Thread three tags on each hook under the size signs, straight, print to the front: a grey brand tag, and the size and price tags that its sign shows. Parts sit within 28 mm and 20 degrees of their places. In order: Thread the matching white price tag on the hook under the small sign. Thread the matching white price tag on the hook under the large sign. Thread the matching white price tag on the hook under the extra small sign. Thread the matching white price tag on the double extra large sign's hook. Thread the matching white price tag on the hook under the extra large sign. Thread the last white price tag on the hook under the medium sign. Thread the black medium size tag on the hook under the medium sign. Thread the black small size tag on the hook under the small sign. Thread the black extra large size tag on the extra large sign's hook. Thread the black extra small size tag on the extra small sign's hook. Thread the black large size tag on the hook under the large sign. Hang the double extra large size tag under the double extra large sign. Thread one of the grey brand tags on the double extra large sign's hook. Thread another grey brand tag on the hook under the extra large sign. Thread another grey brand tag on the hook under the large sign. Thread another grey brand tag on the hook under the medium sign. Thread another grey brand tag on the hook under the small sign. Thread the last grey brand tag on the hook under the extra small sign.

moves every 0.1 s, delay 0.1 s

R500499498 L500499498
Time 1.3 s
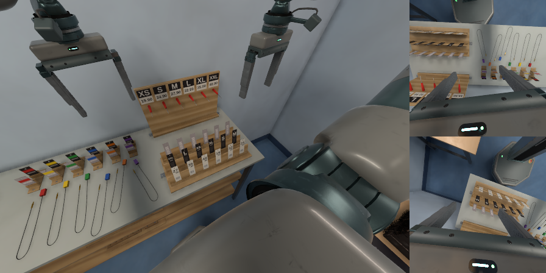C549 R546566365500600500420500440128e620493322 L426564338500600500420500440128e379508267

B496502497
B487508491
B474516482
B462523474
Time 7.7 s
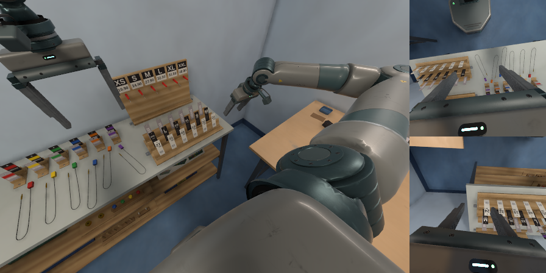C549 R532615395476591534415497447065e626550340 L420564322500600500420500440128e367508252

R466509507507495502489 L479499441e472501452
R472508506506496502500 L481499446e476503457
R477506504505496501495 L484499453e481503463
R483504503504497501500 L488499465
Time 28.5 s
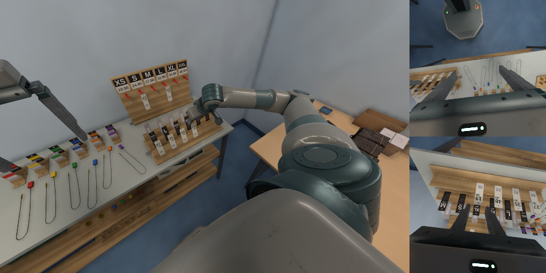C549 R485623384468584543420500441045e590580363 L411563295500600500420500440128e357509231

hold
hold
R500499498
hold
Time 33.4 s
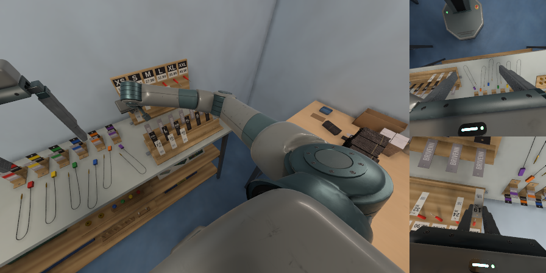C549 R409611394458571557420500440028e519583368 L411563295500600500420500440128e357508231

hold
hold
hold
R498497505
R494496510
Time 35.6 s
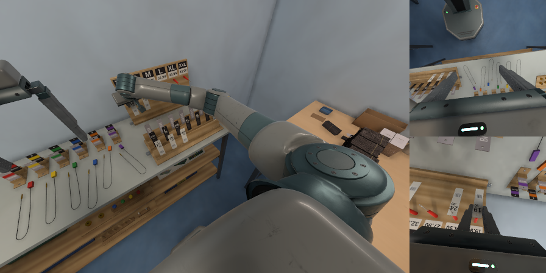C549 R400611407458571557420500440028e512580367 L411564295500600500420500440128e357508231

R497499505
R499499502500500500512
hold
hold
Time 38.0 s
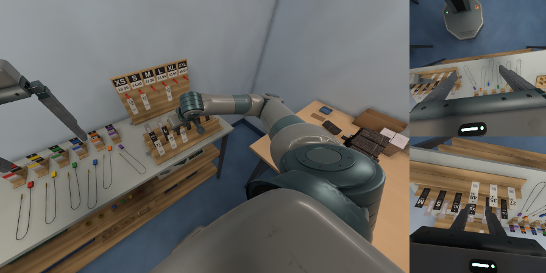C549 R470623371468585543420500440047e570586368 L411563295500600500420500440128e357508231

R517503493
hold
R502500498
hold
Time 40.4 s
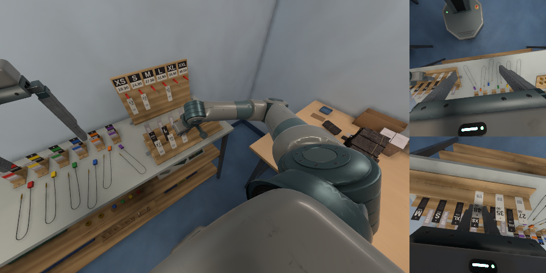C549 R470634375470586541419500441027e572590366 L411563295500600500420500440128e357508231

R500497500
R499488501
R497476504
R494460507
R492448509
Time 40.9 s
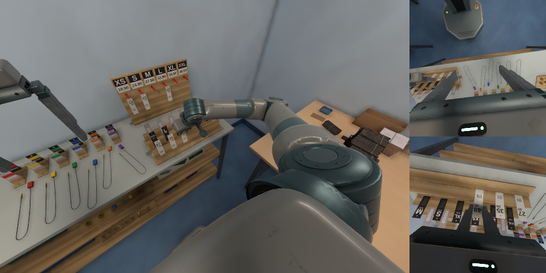C549 R470630376470586541419500441028e570587367 L411563295500600500420500440128e357508231

R491439511
R492436514
R498442524502500501500
R506454537503500502500
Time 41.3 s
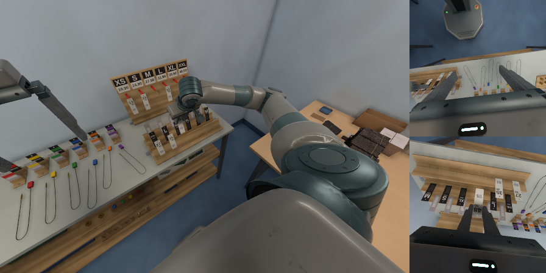C549 R467613379470586541419500441028e566580371 L411563295500600500420500440128e357508231

R516471550505500503500
R522486558505500504500
R526496562506500505500
R527500563507500505500
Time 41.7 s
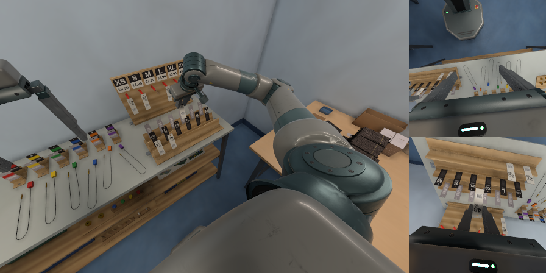C549 R471601397467583545420500441028e576572370 L411563295500600500420500440128e357508231

R528501563507500505500
R528500563507500505500
R528500563507500505500
R527501562507500504500
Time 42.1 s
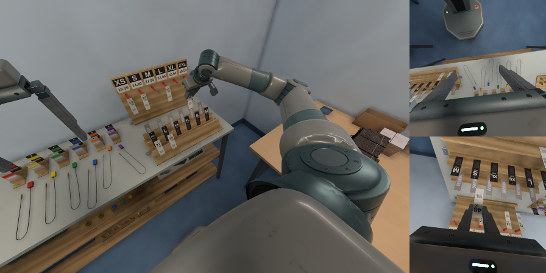C549 R480602418462578550420499440028e587571366 L411563295500600500420500440128e357508231

R522505562507500504500
R515509560506500504500
R504516552
R494521542
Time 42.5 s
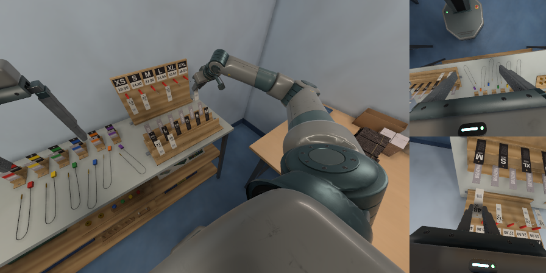C549 R487604439458572555420500440028e589572365 L411563295500600500420500440128e357508231

R489521528
R489516517
R492509508
hold
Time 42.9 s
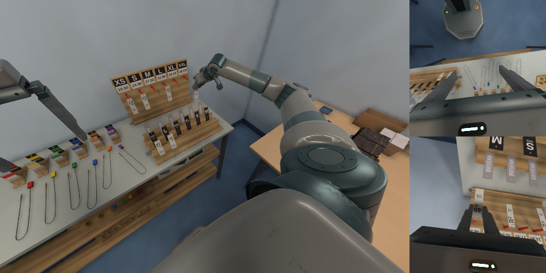C549 R485611449458572556420500440028e584575367 L411563295500600500420500440128e357508231

hold
R499499498501500500500
hold
hold
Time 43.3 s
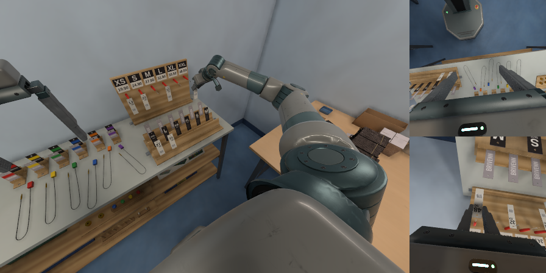C549 R484611450458571556420500440028e584576367 L411563295500600500420500440128e357508231

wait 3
R499498498
hold
hold
R496497503
R493496508
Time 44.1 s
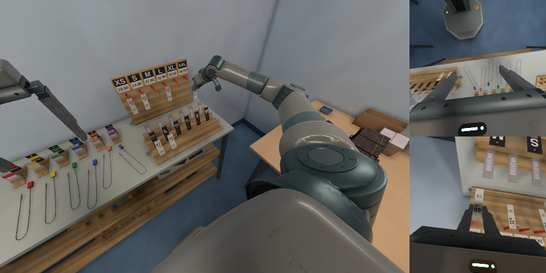C549 R484611450458571556420500440028e583576367 L411563295500600500420500440128e357508231

R489496513
R488497515
R489498514
R491498512
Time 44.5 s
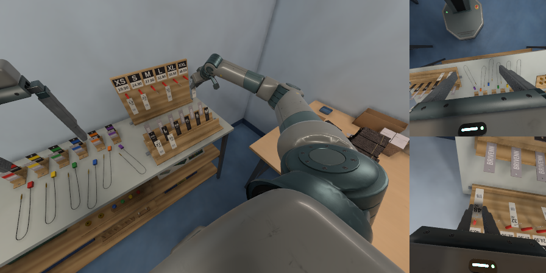C549 R480611454458571556420500440028e577576369 L411563295500600500420500440128e357508231

R494498508
R495498505
hold
hold
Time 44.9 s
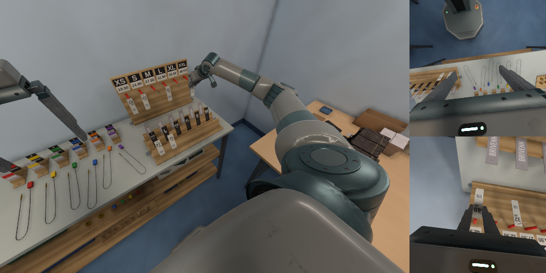C549 R478611458458571556420500440028e574576370 L411563295500600500420500440128e357508231

hold
hold
R495498505
R491498511
R488498514
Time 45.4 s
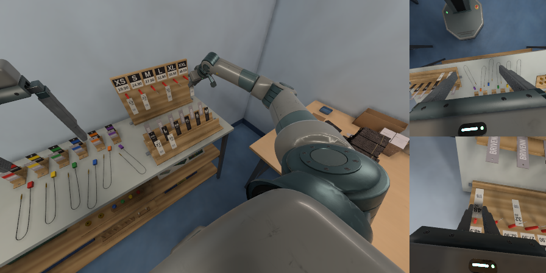C549 R478611458458571556420500440028e574576370 L411563295500600500420500440128e357508231

R489499513
R491499510
R494499507
R496498504
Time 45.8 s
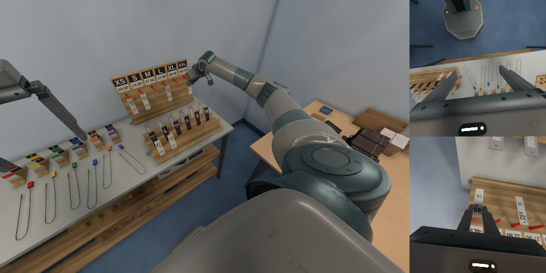C549 R474611463458571556420500440028e568576371 L411563295500600500420500440128e357508231

R498499501500500500513
R499499500
hold
hold
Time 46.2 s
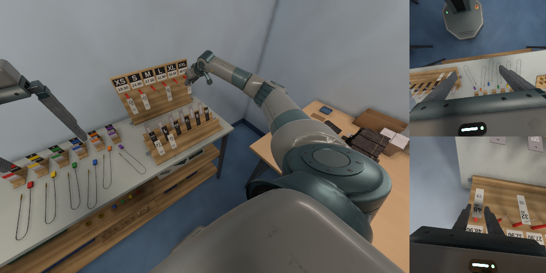C549 R473611465458571556420500440041e566576372 L411563295500600500420500440128e357508231

R501498497
R507498489
R515498478501501500504
R525498464
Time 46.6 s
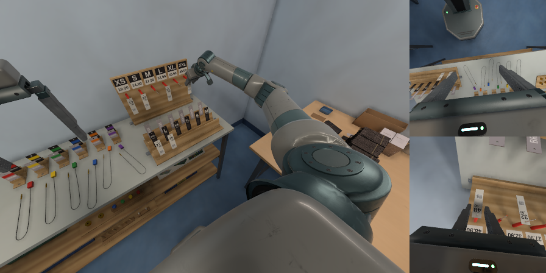C549 R475611462458571557420500440045e569576371 L411563295500600500420500440128e357508231

R531498453500500500500
R526501443
R515503436498499499500
R499506432496500498500
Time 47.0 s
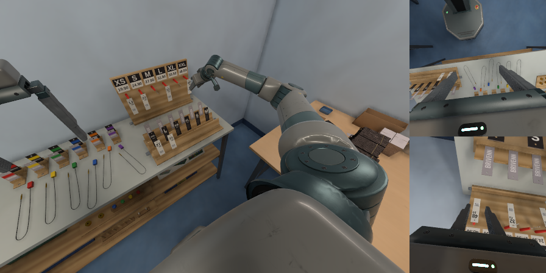C549 R483611448458571557420500441045e582576367 L411563295500600500420500440128e357508231

R487508430495500497500
R480510430495500497500
R478510429495499497500e488513501
R479509430495499496500
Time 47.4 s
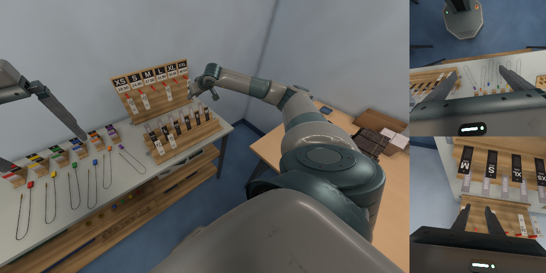C549 R479614423461575553419500441045e587577365 L411563295500600500420500440128e357508231

R479509430495500496500
R479509430495500496500
R478510430495500497500
R478509430495500497500
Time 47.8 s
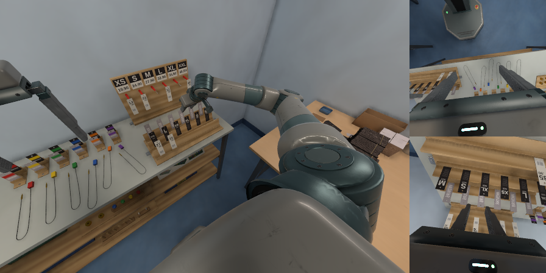C549 R473618402464579550419500441045e581581366 L411564295500600500420500440128e357509231

R479510430495500497500
R479509430495500496500
R480509432495500496500
R481508437496500497500
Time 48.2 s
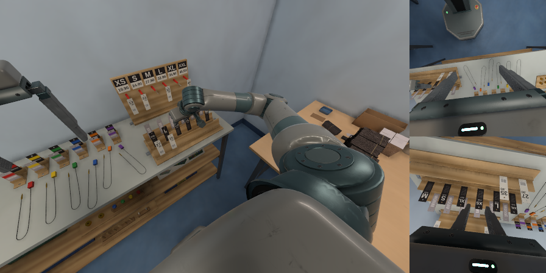C549 R466621379467583546419500441045e570587368 L411564295500600500420500440128e357509231

R483507445496500497500e457510503
R487505457e467499505
R492503470e477490506
R496501483499499499500e488490505
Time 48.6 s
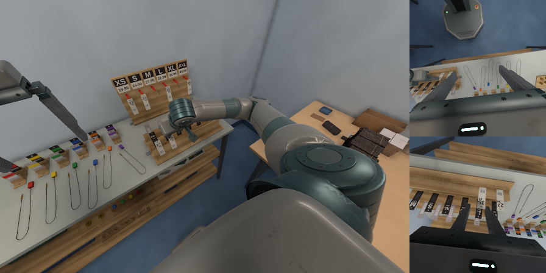C549 R461624362469585543419500441045e555590369 L411564295500600500420500440128e357509231

Re495494503
hold
R500500498499500500500
hold
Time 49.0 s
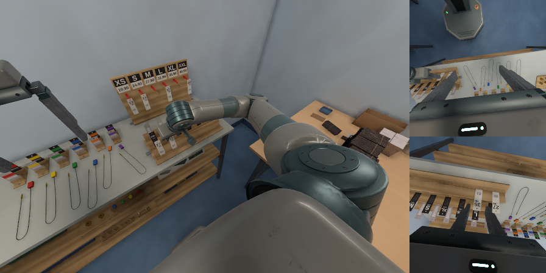C549 R460624359469586542420500440045e552588370 L411564295500600500420500440128e357508231

R500499499
R499503501500500500497
R496511505500500500497
R493520509500500500495
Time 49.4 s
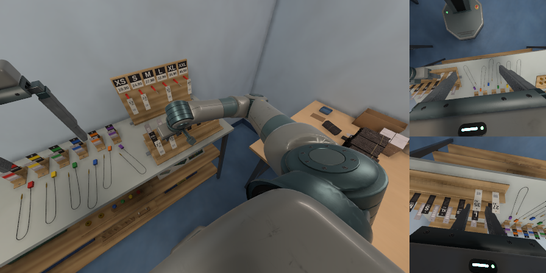C549 R459625360469586541420500441045e552588370 L411564295500600500420500440128e357508231

R492524512
R492522511
R494517508
R497510504
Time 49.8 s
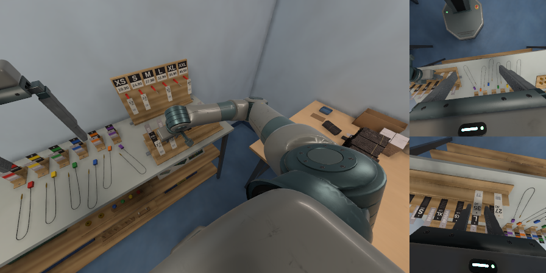C549 R456633364470586541420500441040e553591369 L411564295500600500420500440128e357508231

hold
R500501500
hold
R500499500500500500485
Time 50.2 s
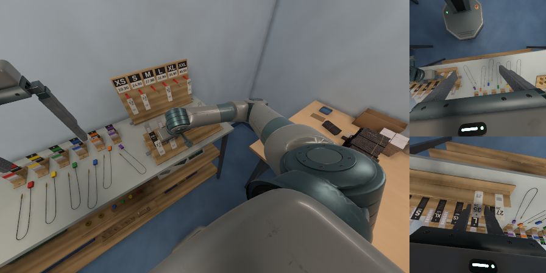C549 R456634364469586541420500441040e553592369 L411564295500600500420500440128e357508231

hold
hold
hold
R499493500
R498483502
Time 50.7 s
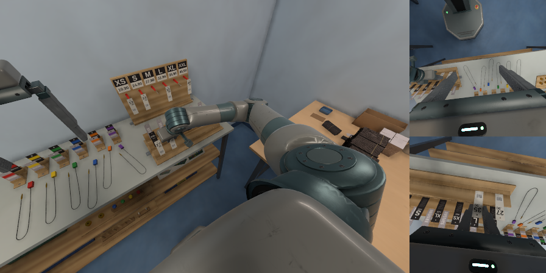C549 R456634364470586541420500441028e553592369 L411564295500600500420500440128e357508231

R496468505
R494454508
R492443510
R491438511e485458514
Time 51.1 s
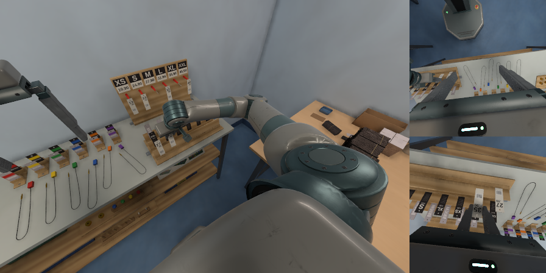C549 R454624366469586541420500441028e550584372 L411564295500600500420500440128e357508231

R494440518501500500500e492454513
R501447530503500501500e507458510
R510461543504500503500
R519478554505500504500
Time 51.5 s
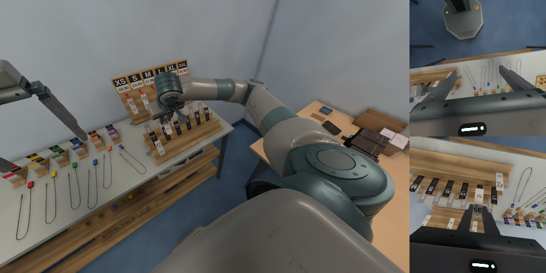C549 R453606372469585542420501440028e549573375 L411564295500600500420500440128e357508231

R524491560506500505500
R527498563506500505500
R527500563507500505500
R527500563507500505500
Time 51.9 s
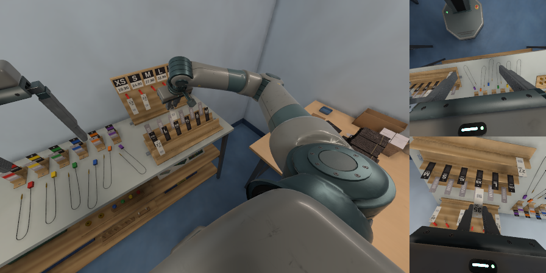C549 R459601391465581547420500440028e563569374 L411564295500600500420500440128e357508231

R526500562507500505500
R527500562507500504500
R524503562506500504500
R519507561506500504500
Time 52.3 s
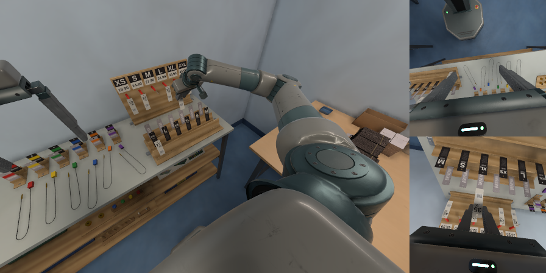C549 R468602413461576552420500440028e577569371 L411564295500600500420500440128e357509231

R509513555505501504500
R499519547
R491521534
R488518523
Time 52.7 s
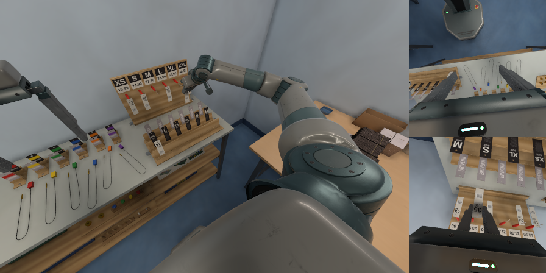C549 R471607434458571556420499441028e579572369 L411564295500600500420500440128e357509231

R490512512501500500500
hold
hold
hold
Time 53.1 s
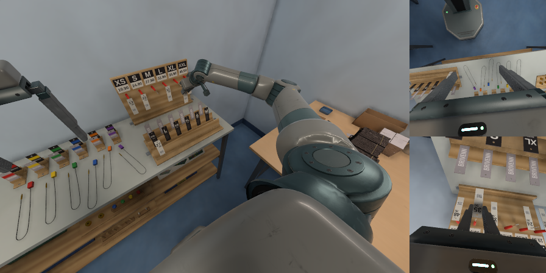C549 R469611439458571557419500441028e576573370 L411564295500600500420500440128e357508231

hold
hold
R496497504
R492496509
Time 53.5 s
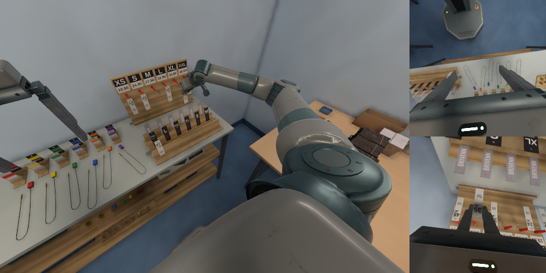C549 R469611439458571557420500441028e576573370 L411564295500600500420500440128e357508231

R489496514
R488497515
R489498514
R490498511
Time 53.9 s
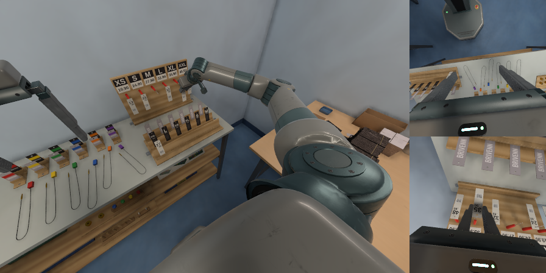C549 R465611443458571556420500440028e572573371 L411564295500600500420500440128e357508231

R494498508
R496498505
hold
hold
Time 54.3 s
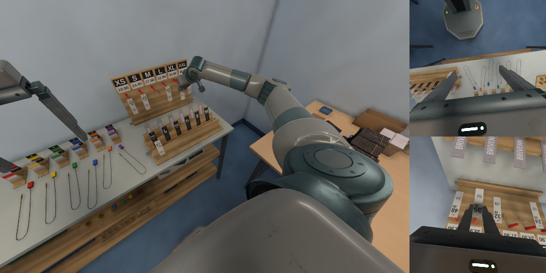C549 R463611447458571557420500441028e568573372 L411564295500600500420500440128e357508231

hold
hold
R495499505
R491499511
R488499515
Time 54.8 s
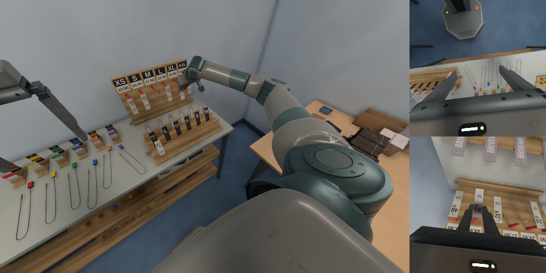C549 R462611448458571557420500441028e566573373 L411564295500600500420500440128e357508231

R488498514
R491498511
R494499507
R496499503
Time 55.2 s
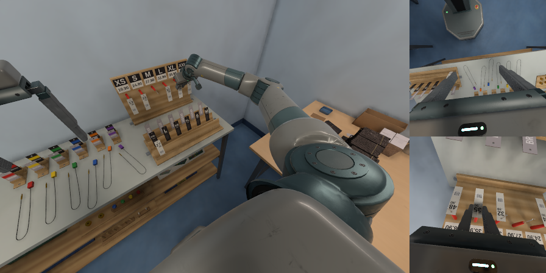C549 R458611453458571557420500441028e561573373 L411564295500600500420500440128e357508231

R498499502501500500512
hold
hold
R500499498500500500500
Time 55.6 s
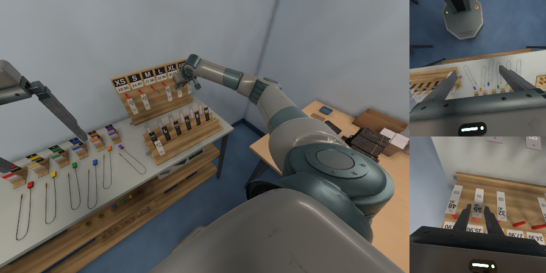C549 R458611454458571557420500441040e560573373 L411564295500600500420500440128e357508231

R502499497
R508498489
R515498478500500500505
R525498465
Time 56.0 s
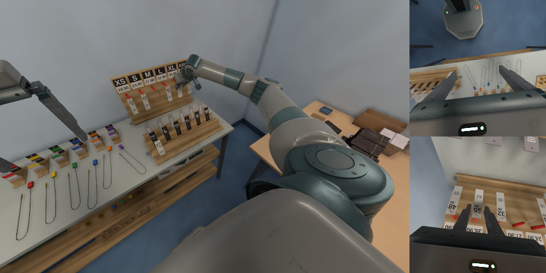C549 R460611451458571557420500441043e564573373 L411564295500600500420500440128e357508231

R530498454500500500503
R526500444499500499500
R515503436498500499500
R500506432496500498500
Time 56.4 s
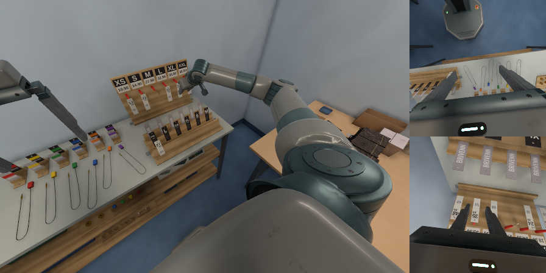C549 R468611437458571557419500441046e574573371 L411563295500600500420500440128e357508231

R489509431496500497500
R482509431495499496500
R480510431495499496500
R479509430495500496500
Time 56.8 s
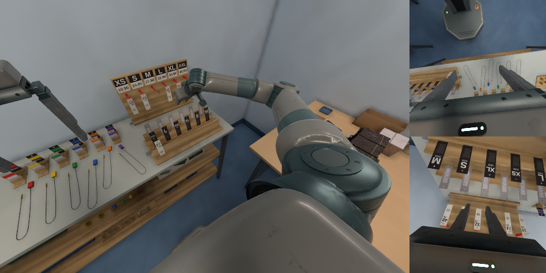C549 R465614415461574554420500441046e576575370 L411564295500600500420500440128e357509231

R480510430495500497500
R479509430495500497500
R480510431495500497500
R480510431495500496500
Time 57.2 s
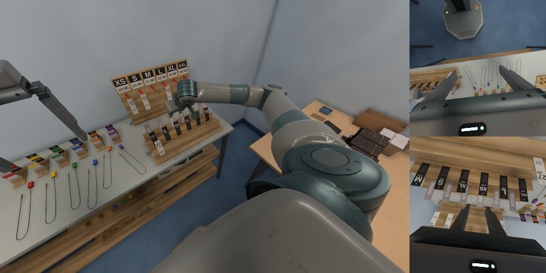C549 R458617392463579550419500441046e567578371 L411564295500600500420500440128e357508231

R480510431495500496500
R480509431495500496500
R480509432496500497500e447508500
R482508437496500497500e449497501
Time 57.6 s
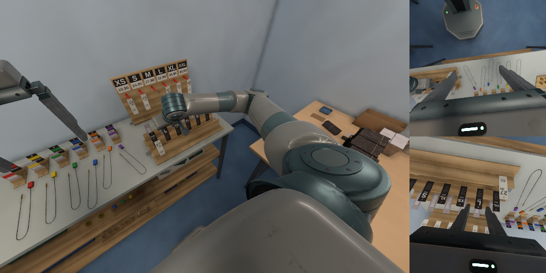C549 R451622366467583545419500441046e547584372 L411564295500600500420500440128e357508231

R485507445496500497500e454485503
R489505458e464479504
R493503471e473479503
R496502484e486485503
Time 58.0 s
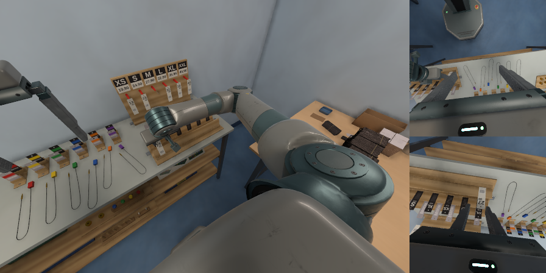C549 R446624351469585543419500441046e534579373 L411564295500600500420500440128e357509231

R499500493e495492502
hold
hold
hold
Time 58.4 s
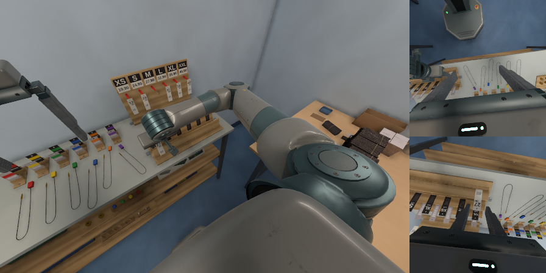C549 R446624349469585542419500441046e532576373 L411564295500600500420500440128e357508231

hold
hold
R501500499
R501500500
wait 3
R498508503500500500497
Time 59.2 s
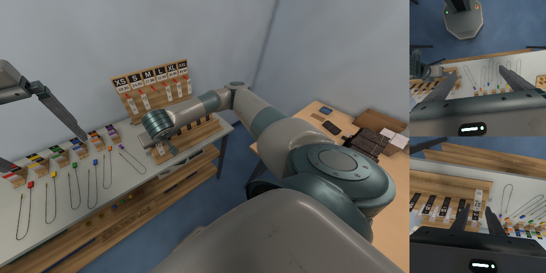C549 R446624349469585542419500441046e532576373 L411564295500600500420500440128e357508231

R495516507500500500493
R493523511
R492524512
R493520510
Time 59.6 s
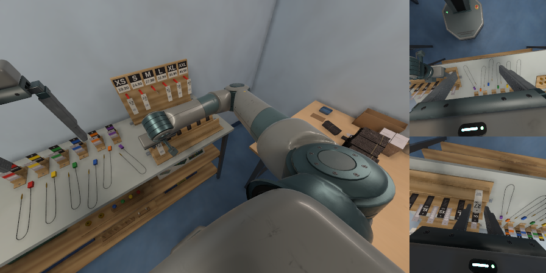C549 R444630352470586542419500441039e533580372 L411564295500600500420500440128e357508231

R495513507500500500500
R498507503
hold
hold
